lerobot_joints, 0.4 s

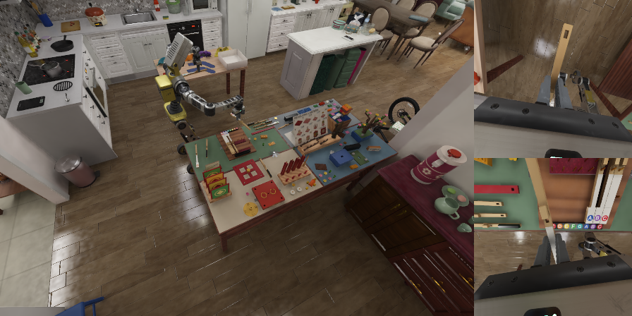R joints 98 77 -105 90 92 -83 94, 420 -463 172, 0 0 -100, -99 -16 0, 11. L joints 109 68 -94 123 103 -98 55, 352 270 282, 0 0 -100, 0 -100 0, 11. Torso joints 453. Base. Camera -294 -1643 1407, 31 51 -80, 87 -49 3
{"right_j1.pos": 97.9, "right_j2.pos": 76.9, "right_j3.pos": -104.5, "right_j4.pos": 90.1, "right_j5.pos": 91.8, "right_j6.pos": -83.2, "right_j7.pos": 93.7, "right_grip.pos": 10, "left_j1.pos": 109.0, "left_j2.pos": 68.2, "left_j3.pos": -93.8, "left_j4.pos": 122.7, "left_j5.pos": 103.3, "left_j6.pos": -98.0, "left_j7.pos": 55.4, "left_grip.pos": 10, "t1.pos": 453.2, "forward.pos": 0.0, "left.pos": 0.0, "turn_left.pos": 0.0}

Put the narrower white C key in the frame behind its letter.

{"right_j1.pos": 98.0, "right_j2.pos": 77.0, "right_j3.pos": -104.5, "right_j4.pos": 90.3, "right_j5.pos": 91.7, "right_j6.pos": -83.3, "right_j7.pos": 93.8, "right_grip.pos": 0, "left_j1.pos": 109.1, "left_j2.pos": 68.5, "left_j3.pos": -93.7, "left_j4.pos": 123.0, "left_j5.pos": 103.4, "left_j6.pos": -98.1, "left_j7.pos": 55.3, "left_grip.pos": 0, "t1.pos": 453.2, "forward.pos": 73.9, "left.pos": -6.3, "turn_left.pos": -9.5}
